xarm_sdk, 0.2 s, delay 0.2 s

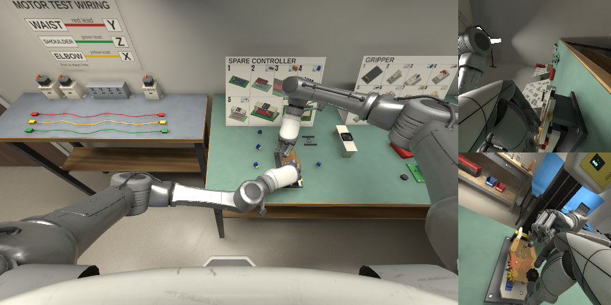R 564 -225 918, -4 2 -100, -93 35 5, 16, tips 16 28 122, 18 74 123, 7 47 80, -11 44 71. L 483 -224 918, 74 -32 -59, 0 88 -48, 0, tips 23 -48 87, 18 -52 134, 7 -47 80, -11 -43 71. Base. Head 0 55. Camera 126 -1 1531, 57 0 -82, 0 -100 0
right.set_servo_cartesian([564.4, -225.1, 917.6, 177.3, -0.1, -110.7])
right.set_gripper_position(129)
right.move_thumb(16.0, 28.3, 122.0)
right.move_index(17.7, 73.6, 123.1)
right.move_middle(6.5, 47.0, 80.2)
right.move_ring(-10.6, 43.6, 71.2)
left.set_servo_cartesian([482.9, -224.4, 917.8, -141.0, 40.6, -152.1])
left.set_gripper_position(0)
left.move_thumb(22.5, -47.8, 86.9)
left.move_index(18.4, -52.3, 134.4)
left.move_middle(6.6, -47.2, 80.2)
left.move_ring(-11.1, -43.3, 71.4)
base.move(0.0, 0.0, 0.0)
head.move(0.0, 55.0)

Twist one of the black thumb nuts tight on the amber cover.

right.set_servo_cartesian([565.3, -224.8, 915.8, 177.3, -0.1, -119.2])
right.set_gripper_position(85)
right.move_thumb(16.4, 29.7, 122.1)
right.move_index(18.7, 67.7, 123.2)
right.move_middle(6.2, 47.3, 79.7)
right.move_ring(-10.6, 43.8, 71.1)
left.set_servo_cartesian([484.1, -223.2, 910.8, -141.8, 40.4, -152.5])
left.move_thumb(22.5, -47.3, 87.3)
left.move_index(20.4, -40.4, 129.5)
left.move_middle(6.6, -47.2, 80.1)
left.move_ring(-11.1, -43.3, 71.3)
base.move(0.1, 0.1, 0.0)
head.move(0.2, 55.0)
